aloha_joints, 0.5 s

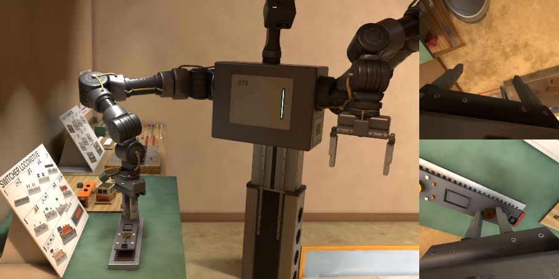R joints 87 47 -115 118 -67 -13 -1, 413 -317 71, -1 0 -100, -35 -94 0, 31. L joints -31 139 31 121 -58 29 156, 440 367 349, 0 0 -100, 0 100 0, 110. Torso joints 810. Base. Camera 1477 489 605, -88 -44 -21, -45 89 4
[-0.536, 2.433, 0.539, 2.105, -1.014, 0.506, 2.715, 1.00, 1.525, 0.827, -2.002, 2.066, -1.172, -0.234, -0.016, 0.28, 0.810, 0.000, 0.000, 0.000]

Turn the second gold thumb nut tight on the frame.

[-0.536, 2.433, 0.539, 2.105, -1.013, 0.506, 2.716, 1.00, 1.563, 0.813, -2.062, 2.073, -1.135, -0.233, -1.187, 0.28, 0.810, 0.000, 0.000, 0.000]
